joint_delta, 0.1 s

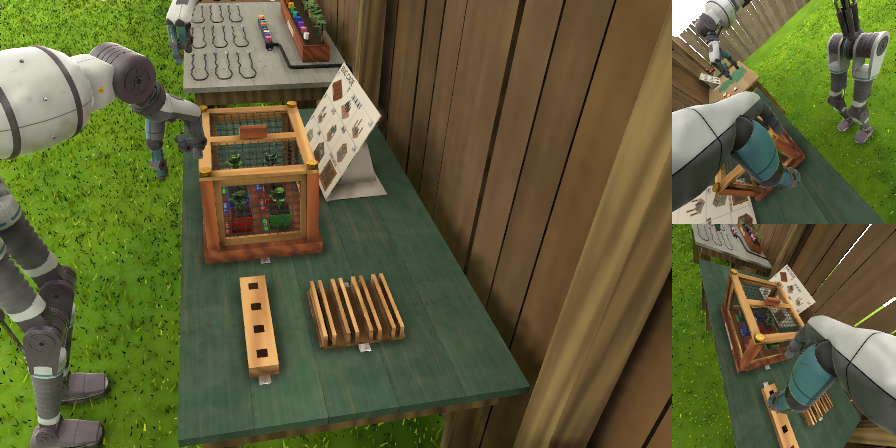R joints 74 86 -69 128 90 -51 -4, 496 -321 365, 0 2 -100, 71 71 1, 50, tips 21 10 153, 22 106 154, 9 55 93. L joints 78 73 -70 111 120 -80 -71, 496 318 366, 0 0 -100, 27 96 0, 49, tips 22 -11 153, 21 -106 155, 8 -54 93. Torso joints 564. Base. Camera 576 -1374 939, 18 80 -58, 98 -20 3

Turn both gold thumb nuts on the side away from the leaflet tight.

done
